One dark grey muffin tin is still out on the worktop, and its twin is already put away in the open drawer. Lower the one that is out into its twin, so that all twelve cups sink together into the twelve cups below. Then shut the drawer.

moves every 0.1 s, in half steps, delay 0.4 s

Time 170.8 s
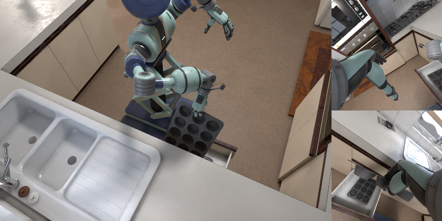C559 R528769400504600508451509413001t515539623i524554624m506555624r490543555e458695399 L549696466500600500411500546096t515512623i521394624m504394625r487393622e544672556

R497532500e521544505 L496538502e507550490
R497534500e520542507 L496536502e507550490
R496536502e521544505 L496540502e510552490
R498534503e521542505 L498538503e510552490
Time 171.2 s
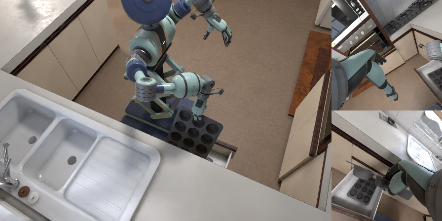C559 R528779400504600508451509413001t514539623i524554624m506556624r490543555e459705399 L549705467500600500411500546096t515512623i521394624m504394625r487393622e545681556

R496534502e520542507 L498536503e509552491
R497534500e520544507 L496538502e507552490
R497538500e521546505 L495542504e509554491
R496536502e521546505 L496540502e509552491
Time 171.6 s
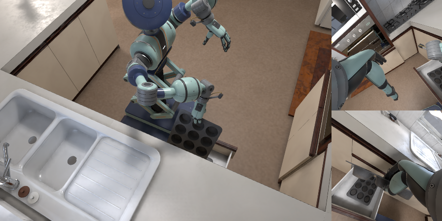C559 R528787400504600508451509413001t514539623i524554624m506556624r490543555e459714399 L549714466500600500411500546096t515512623i521394624m504394625r487393622e544690556

R498536503e521544505 L498540503e509552491
R498536503e521544505 L496540502e509552491
R497536500e521544505 L496540502e510552490
R497532500e518542505 L496536502e507550490
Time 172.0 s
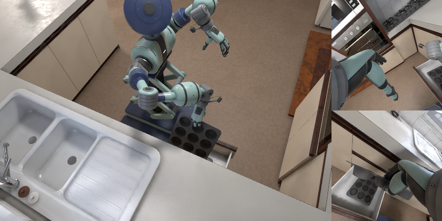C559 R528797400504600508451509413001t514539623i524554624m506556624r490543555e459723399 L549723467500600500411500546096t515512623i521394624m504394625r487393622e544699556

R497534500t505522491e518544505 L498538503e507552490
R496538502e519546504 L498542503e509554491
R498538503e519544504 L496542502e509554491
R499536502e518544505 L496540502e507552490
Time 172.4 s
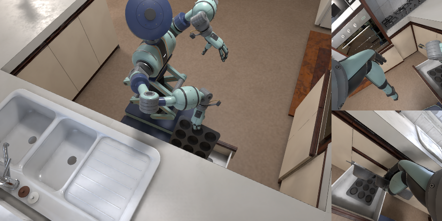C559 R528805400504600508451509413001t514539623i524554624m506556624r490543555e459732399 L549732466500600500411500546096t515512623i521394624m504394625r487393622e545708556

R497536500e518544505 L496540502e507552490
R497532500e518544505 L498536503e507552490
R498526503e515540506 L498530503e505550489
R498516503e515530506 L496520502e503540490
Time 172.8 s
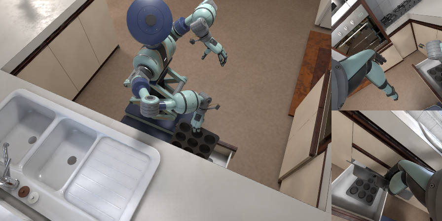C559 R528815400504600508451509413001t514539623i524554624m506556624r490543555e459741399 L549741467500600500411500546096t515512623i521394624m504394625r487393622e545717556

R497506500e518520505 L496512502e504524491
R497498500e519508504 Le509514491
Re519504504
hold
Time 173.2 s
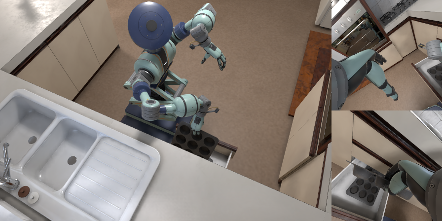C559 R528823400504600508451509413001t514539623i524554624m506556624r490543555e459750399 L549749467500600500411500545096t515512623i521394624m504394625r487393622e544726556

hold
hold
R499506502496500502500
R503520502494502501500
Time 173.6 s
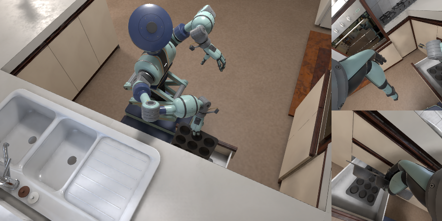C559 R528824400504600508451509413001t514538623i524554624m506556624r490543555e459752399 L549751467500600500411500546096t515512623i521394624m504394625r487393622e544728556

R505534503492502501500t506522490m498480485
R505544503489502502500
R506552502487502501500e546542498
R509560501487502501500e550548499
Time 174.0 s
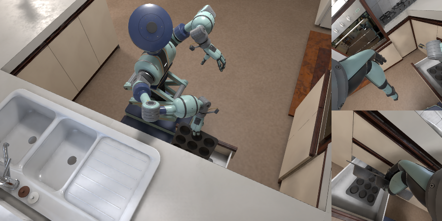C559 R528825400504600507451508413001t514539623i524554624m506556624r490543555e459752399 L549751467500600500411500546096t515512623i521394624m504394625r487393622e544728556

R507562500487502501500e552546503
R507558497486502502500e549554500
R499554487486504502500e534550497
R492548477489502502500e526540498
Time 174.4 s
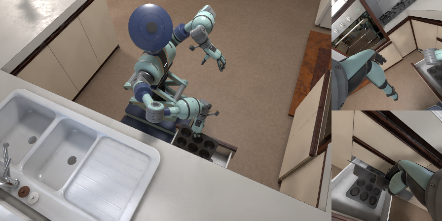C559 R530835400505600501450503414001t515538623i524554624m507555624r490543555e465757398 L549751467500600500411500546096t515512623i521394624m504394625r487393622e544728556

R486538471492500501500e510540493
R481526465492502501500e496540488
R478520462493502503500
R477516459495500504500e493532490
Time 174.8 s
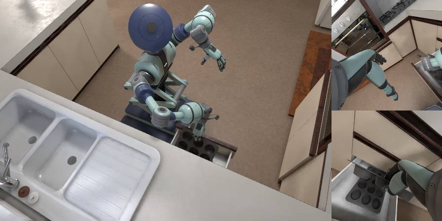C559 R531849399504600494448497415001t515538623i524554624m507555624r490543555e471767397 L549751467500600500411500546096t515512623i521394624m504394625r487393622e544728556

R477516459494500505500e489538488
R476516461e490530490
R478514462493500503500
R473516459
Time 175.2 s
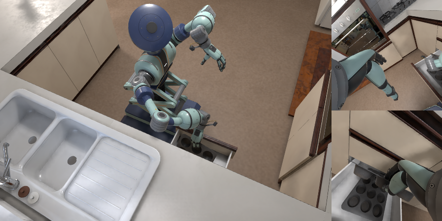C559 R528857391504599490447494415001t515538623i524554624m507555624r490543555e468773394 L549751467500600500411500546096t515512623i521394624m504394625r487393622e544729556

R472514463496502502500e496528495
R491498496498500499500
hold
hold
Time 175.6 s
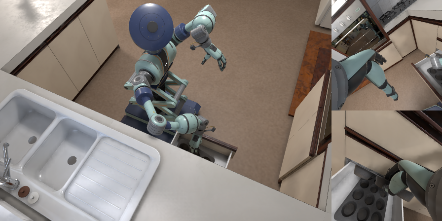C559 R525861383502599488448490415001t515538623i524554624m507555624r490543555e463778391 L550751468500600500411500545096t515512623i521394624m504394625r487393622e544728556

hold
hold
R493498495497500500500
Re520500507
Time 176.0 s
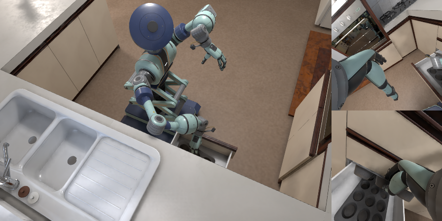C559 R526861383503599487449490414001t515538623i524554624m507555624r490543555e463779391 L550751468500600500411500546096t515512623i521394624m504394625r487393622e544728556

R493500495499500502500e523496509
Re520488509
Re520492509 L497500498
Re520496507
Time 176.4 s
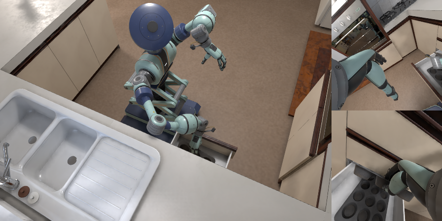C559 R526861383504599487449490414001t515538623i524554624m507555624r490543555e463779391 L550751468500600500411500546096t515512623i521394624m504394625r487393622e544728556

Re520496507
Re520498507
hold
hold
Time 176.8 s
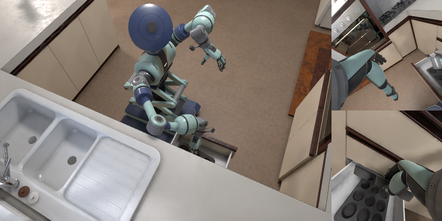C559 R525862382504599488450491414001t515538623i524554624m507555624r490543555e464777392 L549751467500600500411500546096t515512623i521394624m504394625r487393622e544729556

hold
Re520498507
R498496503e525482513
Re537466521
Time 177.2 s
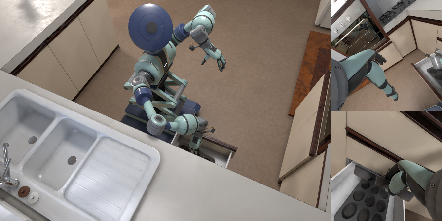C559 R525861382504599488450491414001t515538623i524554624m507555624r490543555e464777392 L549751467500600500411500546096t515512623i521394624m504394625r487393622e544728556

Re539462525
Re540462526
Re546456532
Re548452536
Re548450536
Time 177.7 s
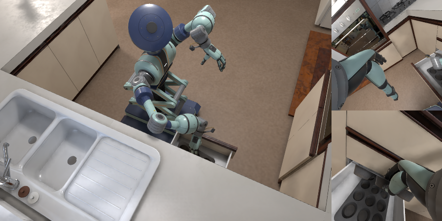C559 R525862382504599488450491414001t515538623i524554624m507555624r490543555e466773393 L549751467500600500411500546096t515512623i521394624m504394625r487393622e544728556

Re549450537
R497494500e549450537
Re549450537
hold
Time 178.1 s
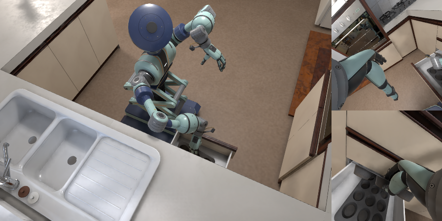C559 R525862382504599488450491414001t515538623i524554624m507555624r490543555e466772394 L549751467500600500411500546096t515512623i521394624m504394625r487393622e544728556

hold
hold
L499496502
R498494503e521502505 L498488503e509498491
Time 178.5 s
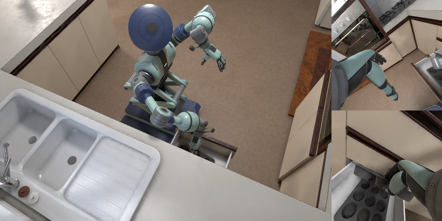C559 R526862382504599487450491414001t515538623i524554624m507555624r490543555e470765398 L549751467500600500411500546096t515512623i521394624m504394625r487393622e544729556

Re525498506 L496480502e509488491
R497496500e527494504 L496472502e509480491
Re530494506 L498468503e509478491
Re531492508 L498462503e509474491
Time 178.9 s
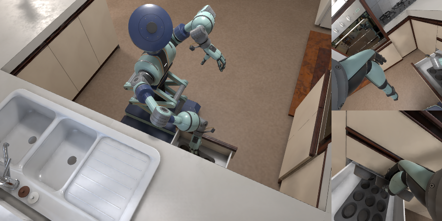C559 R525862382504599487450491414001t515538623i524554624m507555624r490543555e470765398 L549751467500600500411500546096t515512623i521394624m504394625r487393622e544729556

Re531492508 L496462502e510472490
Rt506523491i495484493m498481486e530494506 L496464502e510474490
Re525498506 Le514488490
R499490502e517502504 Le516502487
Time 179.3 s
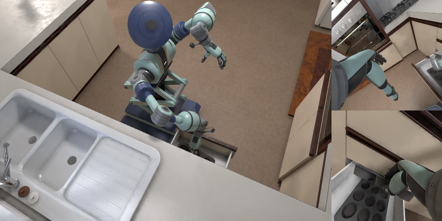C559 R525862382504599488450491414001t515538623i524554624m507555624r490543555e472762398 L549745467500600500411500546096t515512623i521394624m504394625r487393622e544723556

Rt507523490i502487494e523498502 L498484503e522488489
R498492499e528490505 L499474502e519472494
Rt504524489e529496508 L496478502e513480492
R496494502t501525489m499483487 L496488502e511494491
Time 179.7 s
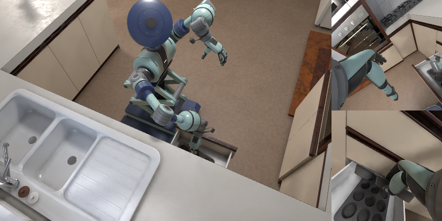C559 R525862382504599487450491414001t515538623i519554624m506555624r490543555e474761398 L549739467500600500411500546096t515512623i521394624m504394625r487393622e542718556

hold
hold
Rt500524489
hold
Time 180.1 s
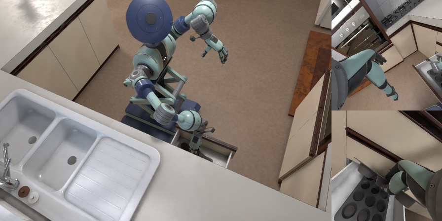C559 R525861382504599487450491414002t519537624i523553624m506554623r490543555e476758398 L549735467500600500411500546096t515512623i521394624m504394625r487393622e544712556

hold
R497498498498496503500
R495502497498494503500e506520499
R492506494497490505500t499524489e501526496
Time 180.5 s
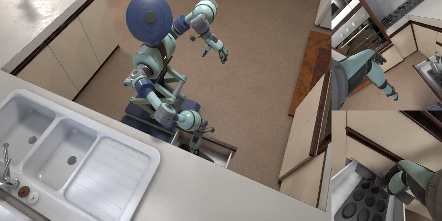C559 R525862382504599487450491414002t518537623i523553624m506555624r490543555e476758398 L549735467500600500411500546096t515512623i521394624m504394625r487393622e544712556

R490506493497488505500e502526497
R492506494497486505500e504526498
R492508494495488504500e502528497
R490514490495490504500e501534496
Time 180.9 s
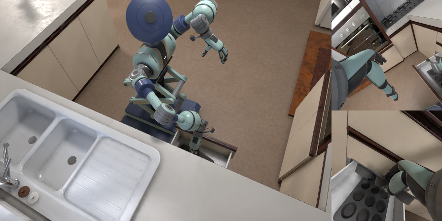C559 R525862381504599488452491413002t518537623i523553624m506555623r490543555e476759397 L549735467500600500411500546096t515512623i521394624m504394625r487393622e544712556

R491518489495494504500e501540496
R495522494t499524490i497489495e504544498 L498498503
R497522500497498500500e507542500
R500518507e510540503
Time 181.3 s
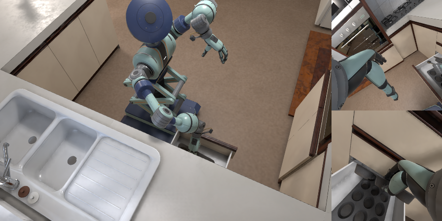C559 R524865380502599487460489409002t517537623i523553624m506555624r490543555e472763395 L549735467500600500411500546096t515512623i521394624m504394625r487393622e544712556

R505510511500500500500
R501504508 L496498502
hold
Rt498523490
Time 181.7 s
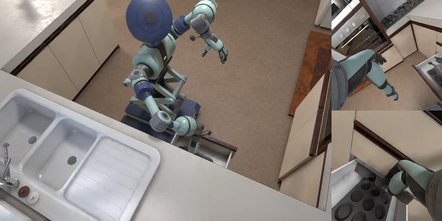C559 R523871378502599487463488408001t516537623i521552623m506555623r490543555e470771393 L549735467500600500411500546096t515512623i521394624m504394625r487393622e544712556

hold
hold
R494498508498502503500e514516505
R491500513495502504500e513526506
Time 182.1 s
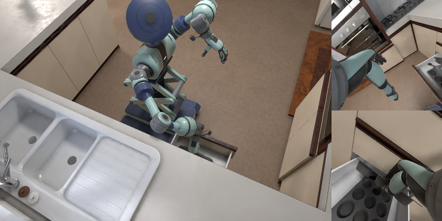C559 R524873380503599487463489408001t516538623i521552623m506555623r490543555e470773393 L549734467500600500411500546096t515512623i521394624m504394625r487393622e544712556

R487504518492502504500e513528506
R487504518492502504500e520524509
R489512522494504505500e517536510
R495520524e513548509
R502524521502504501500e516546512
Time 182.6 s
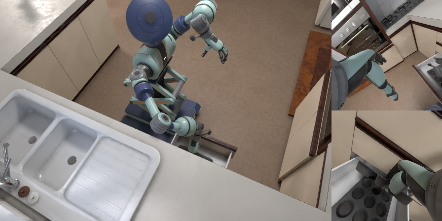C559 R523874381502599486463487408000t514538623i521552623m506555623r490543555e470775393 L549735467500600500411500546096t515512623i521394624m504394625r487393622e544712556

R508530520506504502500e514548512
R509528519506502502500i500491496m499481486e511550512
R508528520504502501500e514546515
R506524516503502500500
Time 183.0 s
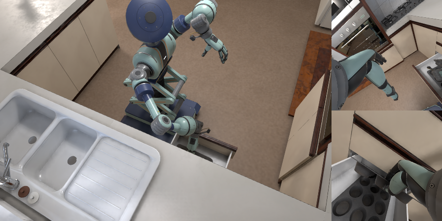C559 R521877385500598482461483409000t514538623i521552623m506555623r490543555e470782393 L549734467500600500411500546096t515512623i521394624m504394625r487393622e544712556

R505516511503502500500i499493497
R501506506
hold
hold
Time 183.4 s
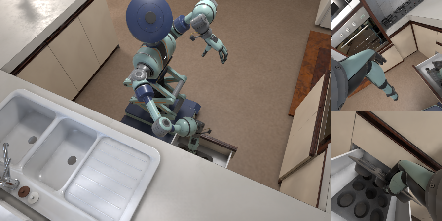C559 R523884389499599487459487409000t513538623i522551623m506555623r490543555e471791395 L549734467500600500411500546096t515512623i521394624m504394625r487393622e544712556

hold
hold
hold
R500498500
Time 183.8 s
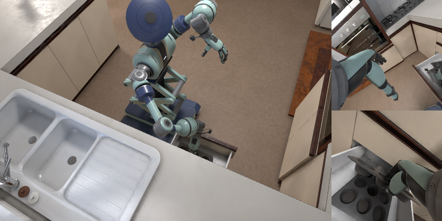C559 R524887391499599488459488410000t513539622i522551623m506555623r490543555e472793396 L549734467500600500411500546096t515512623i521394624m504394625r487393622e544712556

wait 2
Rt502522491
hold
R498502503504502498500t502517494i499496498m499485490
R500510507507502497500t502513495i500498499m499488492
R504522512508504499500t502511496i500499500m499490494
R508536516511506498500t502509497i501500500m500491495
R508544516512508496500t502508498i500501500m501492496
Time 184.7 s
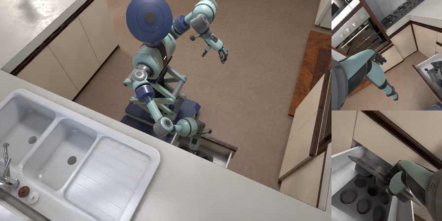C559 R524887391499599488459488410000t513538623i522551623m506555623r490543555e472793396 L549734467500600500411500546096t515512623i521394624m504394625r487393622e544712556

R507548517512508496500t503508498m500492497
R507548515510506497500t502508498m499492497
R505550513508504499500i500499500m499492497e526534528
R505550513508504499500t503509498i500499500
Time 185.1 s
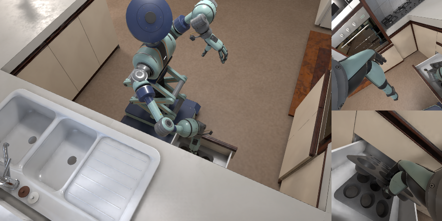C559 R526894393499600494456494411002t513537623i523553624m506556623r490543555e474796397 L549734467500600500411500546096t515512623i521394624m504394625r487393622e544712556

R506548512507504497500
R505544511507502497500t504512497
R501538508507502497500m499491497
R500534507507502497500i500498499
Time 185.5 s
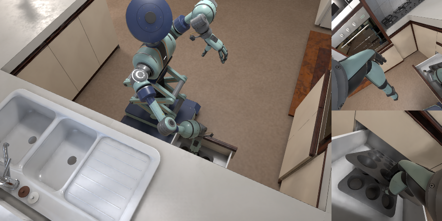C559 R528905397500600499452499412009t513533624i523555624m506558624r490543555e477803402 L549734467500600500411500546096t515512623i521394624m504394625r487393622e544712556

R500532507m499491496
R499532504505500496500
R499530504506500495500
R498528503
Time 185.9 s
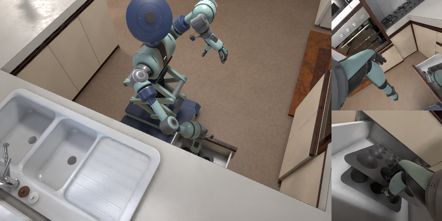C559 R529915399500600502451501413015t514528625i524557625m507560625r490543555e480810407 L549734467500600500411500546096t515512623i521394624m504394625r487393622e544712556

R498528503507502497500
R498528503
R498524503e512522528
R498520503e512520525
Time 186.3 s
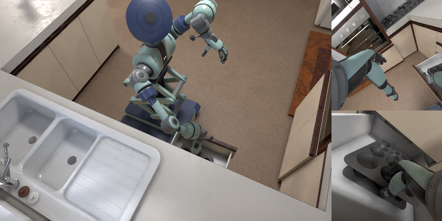C559 R530922401501600503451503413019t516527625i524559625m507562625r490543555e481815410 L549734467500600500411500546096t515512623i521394624m504394625r487393622e544712556

R499518504e510520527
R499514504
hold
hold
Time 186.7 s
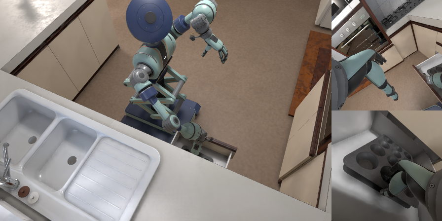C559 R530928401501600504451504413021t516525625i524560625m507563625r490543555e483819415 L549734467500600500411500546096t515512623i521394624m504394625r487393622e544712556

Rt501521495i498491498m499490497
hold
R497510505504498498500t501510498i499496499m499495499
Rt501500500i501500500m500499500
